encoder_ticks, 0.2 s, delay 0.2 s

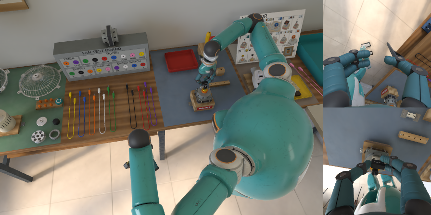R joints 88 73 -60 133 97 -92 -160, 346 -189 164, -1 -1 -100, -48 -88 1, 22, tips 0 -21 145, 12 15 144, -12 22 146. L joints 83 110 -60 133 -71 84 30, 318 350 203, -1 -1 -100, 97 -26 -1, 28, tips 0 23 129, 12 -22 130, -12 -22 130. Torso joints 453. Base. Camera 103 521 1068, 31 -42 -85, -81 -59 -1
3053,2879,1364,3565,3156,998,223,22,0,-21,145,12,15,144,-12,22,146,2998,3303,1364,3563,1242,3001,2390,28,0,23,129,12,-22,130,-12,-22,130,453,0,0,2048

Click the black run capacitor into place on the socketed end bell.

3046,2855,1345,3559,3136,988,229,7,0,-15,142,12,16,144,-12,13,143,2998,3303,1364,3564,1242,3001,2390,28,0,24,130,12,-22,130,-12,-22,131,453,0,0,2048
